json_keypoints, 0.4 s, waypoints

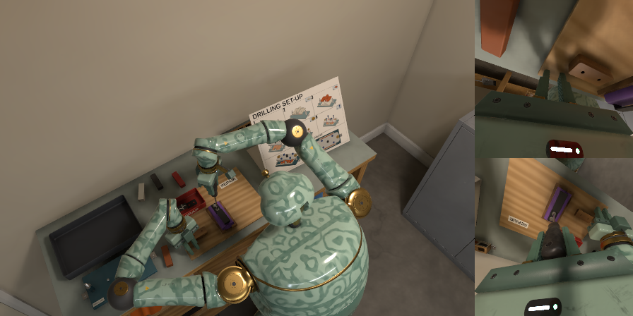R 437 110 198, -1 1 -100, -63 78 2, 33. L 358 267 24, -40 -10 -91, 24 -97 0, 18. Base. Camera -222 366 1269, 53 -29 -79, -55 -83 -6
{"right": {"points": [438.6, 108.8, 318.2, 453.8, 89.5, 197.8, 420.4, 130.7, 198.6]}, "left": {"points": [405.8, 279.0, 133.5, 362.7, 249.1, 24.0, 353.6, 285.6, 24.0]}, "base": [0.0, 0.0, 0.000]}

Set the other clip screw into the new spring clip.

{"right": {"points": [438.7, 109.9, 315.6, 434.9, 101.7, 195.6, 439.3, 121.2, 195.7]}, "left": {"points": [405.7, 278.9, 129.9, 362.3, 249.0, 20.5, 353.3, 285.7, 20.6]}}
